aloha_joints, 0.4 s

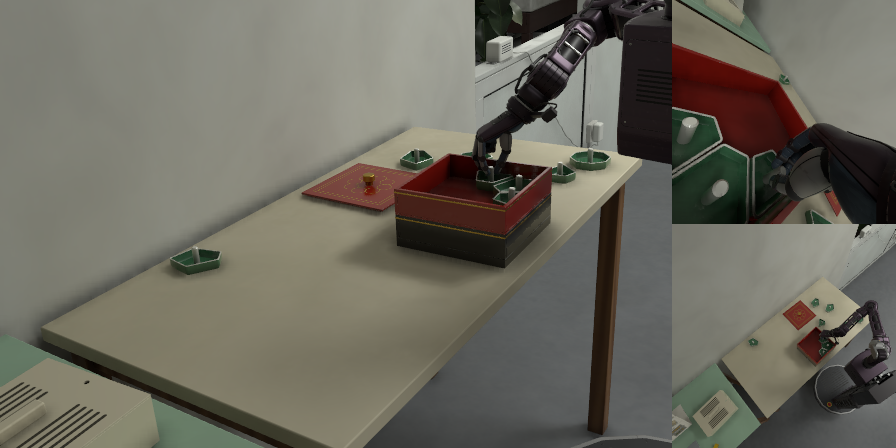R joints 95 33 -113 132 37 -54 75, 399 22 113, 5 4 -100, 72 70 6, 6, tips 13 30 104, 20 47 105, 6 48 105, -8 35 51, -18 34 46. Torso joints 648. Base. Camera -498 1273 673, 68 -62 -40, -70 -71 -8
[1.653, 0.576, -1.975, 2.298, 0.654, -0.948, 1.309, 0.07, 0.013, 0.030, 0.104, 0.020, 0.047, 0.105, 0.006, 0.048, 0.105, -0.008, 0.035, 0.051, -0.018, 0.034, 0.046, 0.648, 0.000, 0.000, 0.000]

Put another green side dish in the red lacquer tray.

[1.644, 0.573, -1.986, 2.294, 0.634, -0.943, 1.318, 0.00, 0.014, 0.036, 0.103, 0.020, 0.044, 0.104, 0.005, 0.046, 0.104, -0.008, 0.035, 0.051, -0.018, 0.034, 0.046, 0.649, 0.000, 0.000, 0.000]
